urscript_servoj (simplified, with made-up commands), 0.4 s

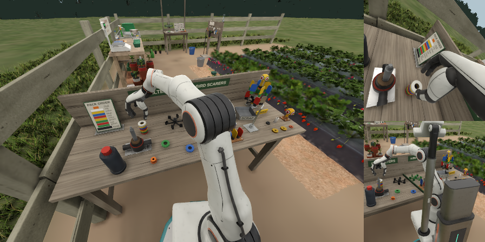R joints -24 26 78 19 61 -78, 635 392 170, 0 4 -100, 35 94 4, 63, tips 21 24 177, 34 108 178, 9 109 178, -14 57 94, -31 56 84. Torso joints 378. Base. Camera 25 153 671, 73 -4 -68, -6 -100 0
servoj([-0.4254, 0.4602, 1.3545, 0.3287, 1.0669, -1.3575])
rq_move(138)
set_thumb([0.021, 0.024, 0.177])
set_index([0.034, 0.108, 0.178])
set_middle([0.009, 0.109, 0.178])
set_ring([-0.014, 0.057, 0.094])
set_little([-0.031, 0.056, 0.084])
set_torso([0.378])
set_base([0.000, 0.000, 0.0000])

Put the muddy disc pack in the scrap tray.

servoj([-0.5228, 0.2391, 1.6379, 0.3379, 0.9213, -1.2153])
set_thumb([0.021, 0.024, 0.176])
set_little([-0.030, 0.056, 0.084])
set_base([0.000, 0.000, -0.0002])
